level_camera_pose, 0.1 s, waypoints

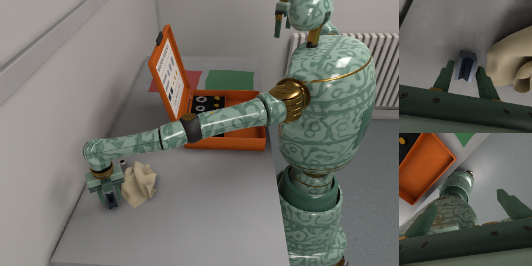R 340 495 1305, 0 100 0, 56 0 83, 110. L -321 827 692, 0 100 -1, 91 0 41, 41. Base. Camera 861, -2 62 78, 100 2 0
R585624576500600500556500583110 L420707423500600499591500541041 B500500500

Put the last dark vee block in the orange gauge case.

L420708423500600499591500541041
